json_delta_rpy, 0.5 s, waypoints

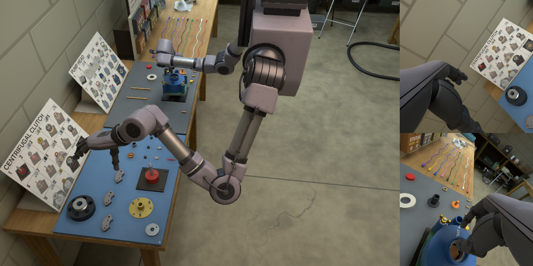R 465 -501 158, 0 0 -100, -26 -97 0, 11, tips 15 28 125, 22 64 126, 5 43 74, -11 40 66, -27 38 59. L 522 387 407, 26 20 -94, -95 24 -21, 96, tips 15 12 123, 26 -105 124, 5 -106 125, -16 -106 122, -40 -102 103. Base. Camera 123 1041 1213, 9 -71 -70, -99 -12 0

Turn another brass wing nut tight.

{"right": {"position": {"x": 0.3, "y": -0.4, "z": 0.4}, "thumb": {"thumb_x": 0.1, "thumb_y": 0.0, "thumb_z": 0.0}, "index": {"index_x": -0.5, "index_y": 0.0, "index_z": 0.0}, "middle": {"middle_x": 0.0, "middle_y": 0.7, "middle_z": -0.6}, "ring": {"ring_x": -0.1, "ring_y": 0.0, "ring_z": 0.1}, "little": {"little_x": -0.3, "little_y": -0.1, "little_z": 0.1}}, "left": {"position": {"x": 0.1, "y": -0.3, "z": -0.1}}, "base": {"forward": 40.0, "left": -41.3, "turn_left": 0.0}}
